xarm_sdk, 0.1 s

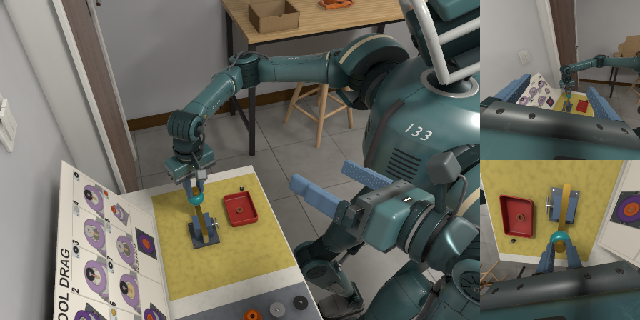R 512 -180 106, 0 0 -100, 94 35 0, 22. L 368 173 461, 42 -90 -11, -86 -35 -38, 110. Base. Camera 577 486 841, -19 -69 -69, -96 29 -2
right.set_servo_cartesian([511.7, -179.7, 106.2, -180.0, 0.0, 110.6])
right.set_gripper_position(169)
left.set_servo_cartesian([368.0, 173.4, 461.0, -106.8, -66.6, -139.4])
left.set_gripper_position(850)
base.move(0.0, 0.0, 0.0)

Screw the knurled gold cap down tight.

right.set_servo_cartesian([511.5, -179.8, 106.4, -180.0, 0.0, 81.6])
right.set_gripper_position(0)
left.set_servo_cartesian([367.9, 173.4, 461.0, -106.8, -66.6, -139.4])
base.move(-0.2, 0.0, 0.0)
